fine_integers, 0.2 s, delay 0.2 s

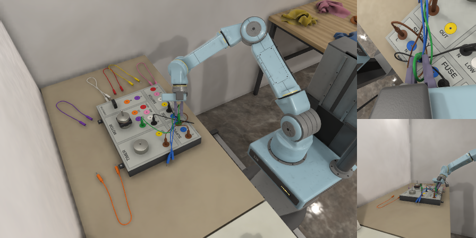R 423 -319 100, 33 58 -74, 86 -51 -1, 11. Base. Camera 795 353 918, -32 -59 -74, -87 49 -2
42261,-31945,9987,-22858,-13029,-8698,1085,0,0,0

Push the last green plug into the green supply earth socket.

42283,-32065,9195,-22947,-13162,-8747,25,0,5,0
